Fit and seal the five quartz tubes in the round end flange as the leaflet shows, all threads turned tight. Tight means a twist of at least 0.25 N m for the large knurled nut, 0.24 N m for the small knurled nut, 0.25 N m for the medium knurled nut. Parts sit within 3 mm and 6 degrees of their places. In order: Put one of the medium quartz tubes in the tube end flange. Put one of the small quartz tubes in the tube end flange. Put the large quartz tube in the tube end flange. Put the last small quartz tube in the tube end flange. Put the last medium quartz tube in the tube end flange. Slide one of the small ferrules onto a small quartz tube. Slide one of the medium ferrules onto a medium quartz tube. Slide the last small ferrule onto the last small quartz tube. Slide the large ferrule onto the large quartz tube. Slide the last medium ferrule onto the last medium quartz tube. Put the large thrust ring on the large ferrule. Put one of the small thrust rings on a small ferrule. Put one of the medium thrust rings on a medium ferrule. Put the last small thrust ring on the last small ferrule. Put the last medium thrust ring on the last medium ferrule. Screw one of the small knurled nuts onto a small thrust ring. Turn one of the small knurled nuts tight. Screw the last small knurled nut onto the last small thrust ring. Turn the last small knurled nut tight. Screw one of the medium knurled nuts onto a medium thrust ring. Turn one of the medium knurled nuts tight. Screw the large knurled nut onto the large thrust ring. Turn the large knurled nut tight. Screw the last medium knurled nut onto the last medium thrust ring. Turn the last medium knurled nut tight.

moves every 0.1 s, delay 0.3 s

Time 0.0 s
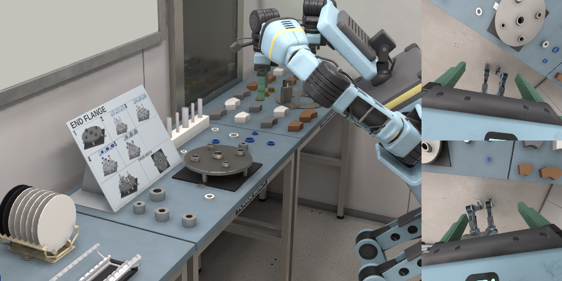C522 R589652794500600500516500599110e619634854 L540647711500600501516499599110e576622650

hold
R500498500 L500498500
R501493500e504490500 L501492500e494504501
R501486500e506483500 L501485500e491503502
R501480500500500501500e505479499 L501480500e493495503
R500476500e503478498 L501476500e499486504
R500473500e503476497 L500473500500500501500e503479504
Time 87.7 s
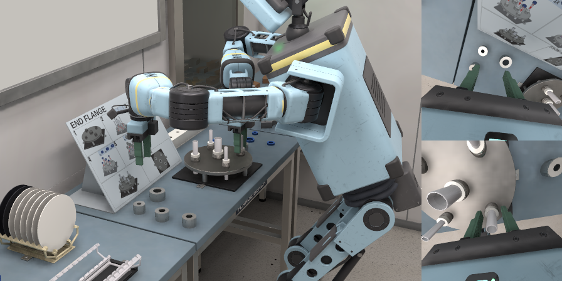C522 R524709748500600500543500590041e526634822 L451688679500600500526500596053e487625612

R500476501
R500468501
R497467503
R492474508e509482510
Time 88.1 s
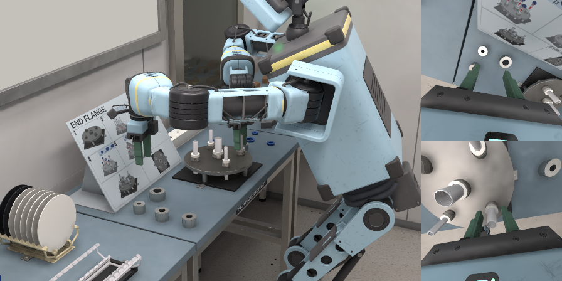C522 R524705748500600500543500590041e526633822 L451688679500600500526500596053e487625612

R488486520500500500513e516489517
R487498534e526498528
R491508544e534506534
R497515548e539510535
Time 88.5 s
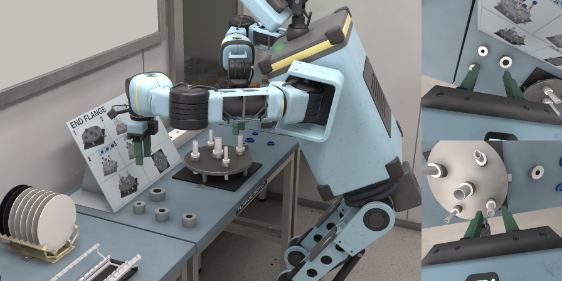C522 R522693751500600500543500590041e529625825 L451688679500600500526500596053e487625612

R504520548e542513533
R508521547500500500500e546513531
R510521546e548511528
R513521545e549512523
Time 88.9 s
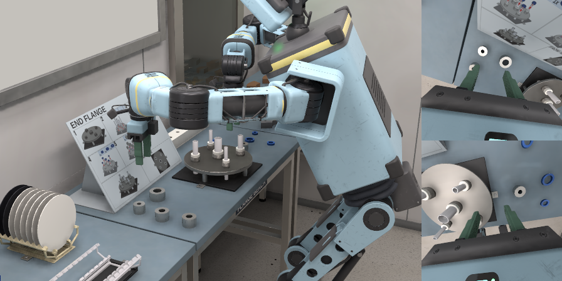C522 R519697770500600500543500590054e543626839 L451688679500600500526500596053e487625612

R516520545e551512519
R519519544e553508516
R522519542e553507512
R522517539500500501500e552507507
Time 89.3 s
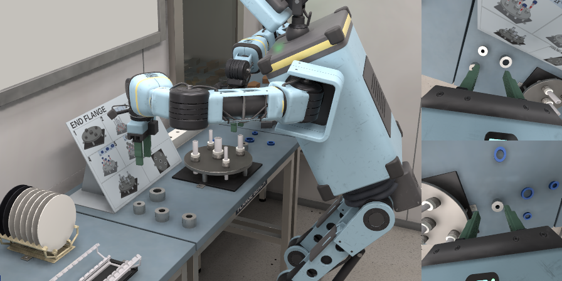C522 R525706791500600500543500590054e564632851 L451688679500600500526500596053e487625612

R519516531
R514516522
R507511511
R503505504
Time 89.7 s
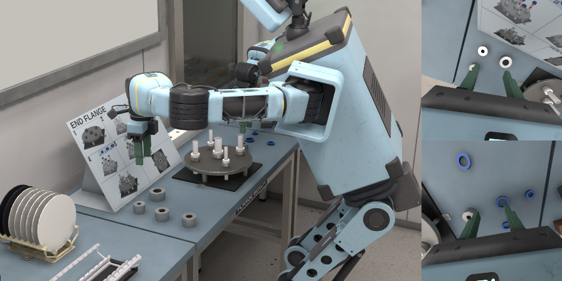C522 R534714808500600500543500590054e587635856 L451688679500600500526500596053e487625612

hold
hold
hold
hold
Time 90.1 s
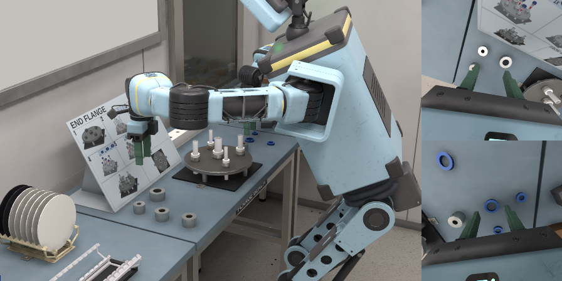C522 R537718813500600500542500591054e595637856 L451688679500600500526500596053e487625612

R499508500
R499516499
R500519499
R500518500
R500511500
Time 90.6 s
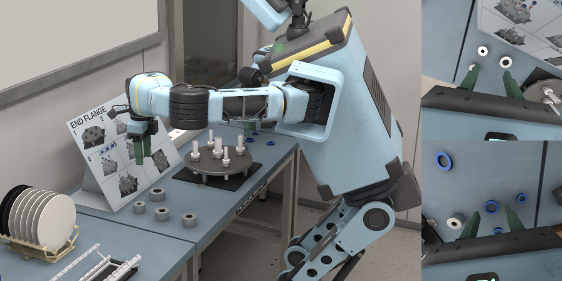C522 R537720813500600500543500590054e594637856 L451688679500600500526500596053e487625612

hold
hold
R500500500500500500476
hold
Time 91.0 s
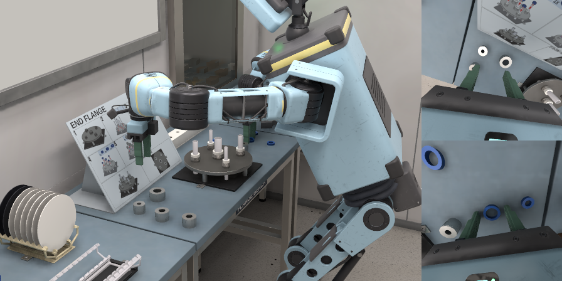C522 R537726813500600500542500591054e591639856 L451688679500600500526500596053e487625612

hold
hold
hold
hold
R500491498
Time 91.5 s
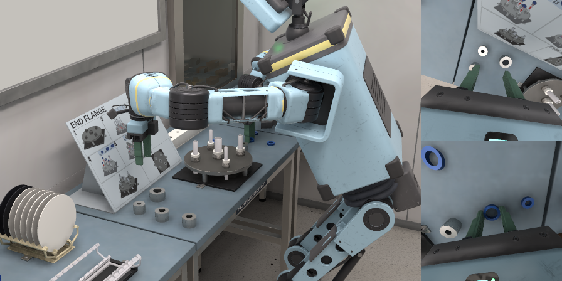C522 R537726813500600500542500591035e591639856 L451688679500600500526500596053e487625612

R498482494
R492475482
R486471470e469490498
R484469463
R483469461500500499500
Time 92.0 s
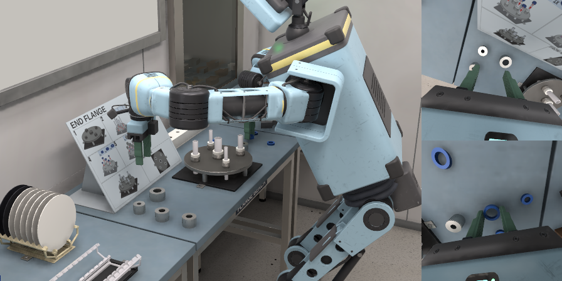C522 R536721811500600500543500590035e592638856 L451688679500600500526500596053e487625612

R482471459
R482473458
R481474458e449485479
R481475457500500500500e450482476
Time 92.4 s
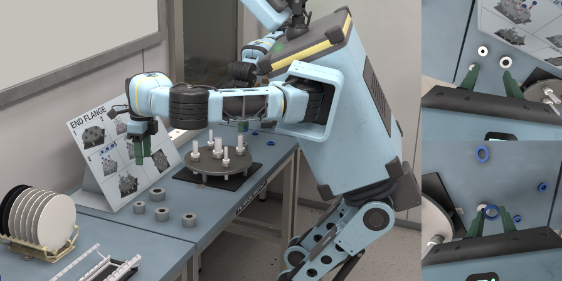C522 R529708794500600500543500590035e576634855 L451688679500600500526500596053e487625612

R480477456e451484471
R479480455e453487466
R479484453e455490463
R479490453e459493461
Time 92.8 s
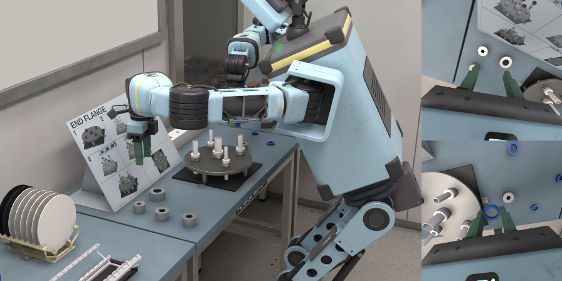C522 R520696775500600500543500590035e553627846 L451688679500600500526500596053e487625612

R479496454e463497459
R480502456e468500461
R486508468500500500500
R491510481
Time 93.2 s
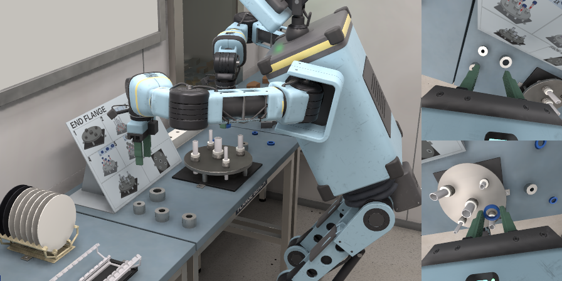C522 R511690755500600500543500590035e533623830 L451688679500600500526500596053e487625612

R496507492
R499503498
hold
hold
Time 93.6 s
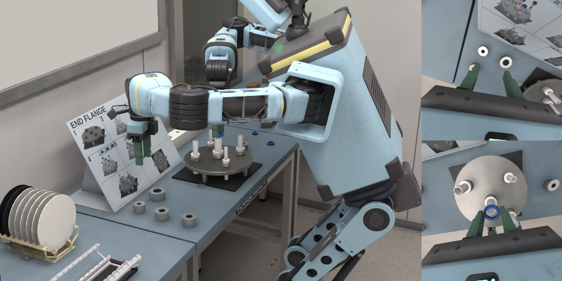C522 R505693743500600500543500590035e523624816 L451688679500600500526500596053e487625612

hold
R500501500
R500503500
R500505500
R500507500
R500510500
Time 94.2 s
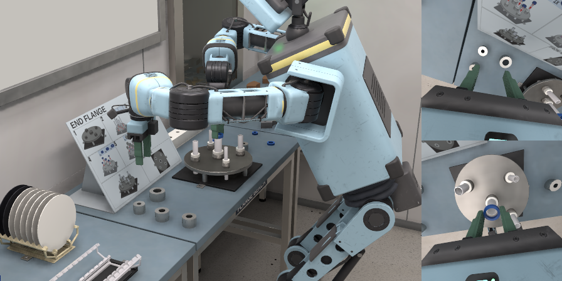C522 R505694743500600500543500590035e522624816 L451688679500600500526500596053e487625612

R500514500
R500517500
R501518500
R501517500
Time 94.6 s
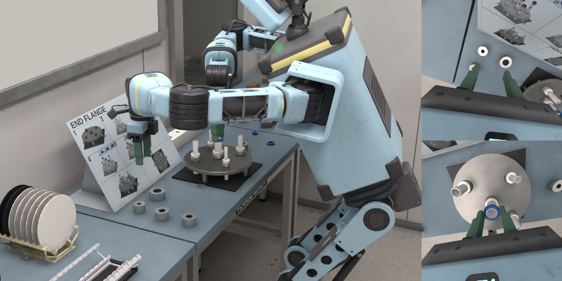C522 R505698743500600500543500590035e522626815 L451688679500600500526500596053e487625612

R500515500
R500509499
R500503499
R500501500
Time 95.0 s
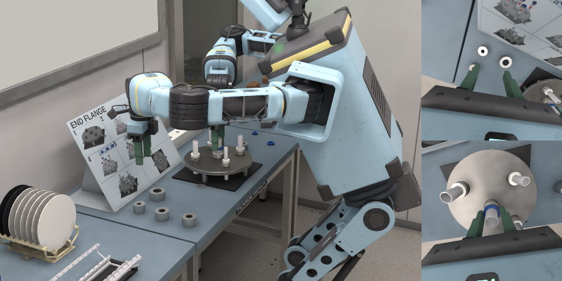C522 R505705743500600500543500590035e521631815 L451688679500600500526500596053e487625612

hold
hold
R500501500500500500513
hold
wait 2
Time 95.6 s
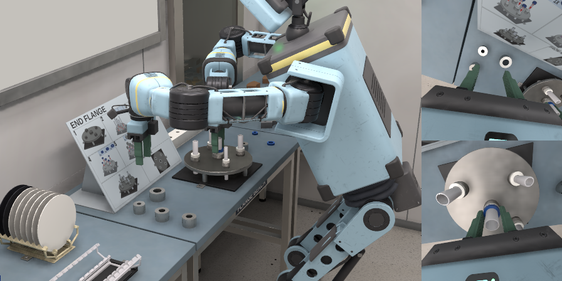C522 R505707742500600500543500590035e521632815 L451688679500600500526500596053e487625612

R500494500
R500485500
R500476500
R500470501e503480502
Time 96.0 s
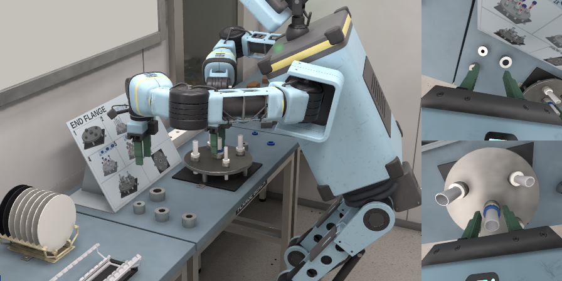C522 R505707742500600500543500590048e521633815 L451688679500600500526500596053e487625612

R497470508500500500494e507479508
R492475521
R486483534
R481489545
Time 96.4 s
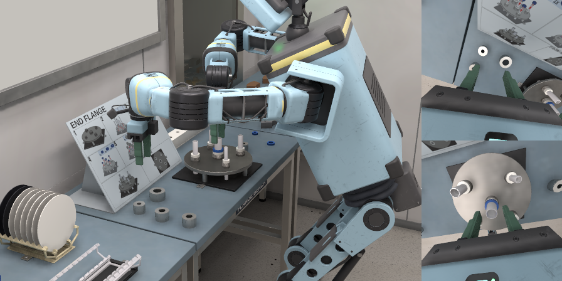C522 R505696743500600500543500590048e522627816 L451688679500600500526500596053e487625612

R478496550
R475502550500500500500
R472508548
R470513546e513506513
